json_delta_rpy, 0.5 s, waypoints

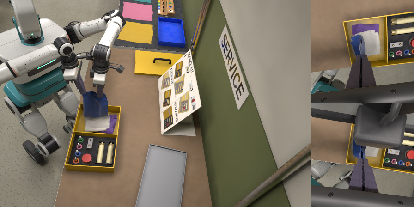R 399 19 238, 14 13 -98, 67 -74 0, 2. L 457 72 221, -5 -5 -100, 67 -75 0, 2. Base. Camera 1079 -418 1131, -34 54 -77, 75 65 13

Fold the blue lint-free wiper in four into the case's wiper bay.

{"right": {"position": {"x": 16.9, "y": -18.9, "z": -26.4}, "rotation": {"roll": 0.0, "pitch": 0.0, "yaw": -0.1}, "grip": 0.00}, "left": {"position": {"x": 16.9, "y": -18.8, "z": -25.6}, "rotation": {"roll": 0.0, "pitch": -0.1, "yaw": 0.0}, "grip": 0.00}}
